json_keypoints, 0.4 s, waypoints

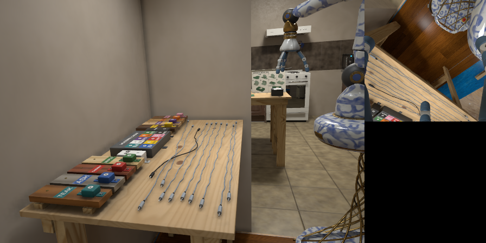R 251 -226 319, 0 0 -100, 0 100 0, 142, tips 0 -82 147, 71 41 147, -71 41 147. Base. Camera 789 1073 395, 1 -97 -23, -100 0 -6
{"arm": {"points": [250.9, -225.6, 439.0, 251.0, -306.6, 319.0, 251.1, -144.5, 319.0], "thumb": [0.0, -81.8, 146.7], "index": [70.7, 40.8, 146.7], "middle": [-70.7, 40.8, 146.7]}, "base": [0.0, 0.0, 0.000]}

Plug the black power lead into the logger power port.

{"arm": {"points": [252.0, -225.2, 438.7, 252.0, -306.3, 318.7, 252.0, -144.2, 318.7]}, "base": [52.4, 8.0, -0.049]}
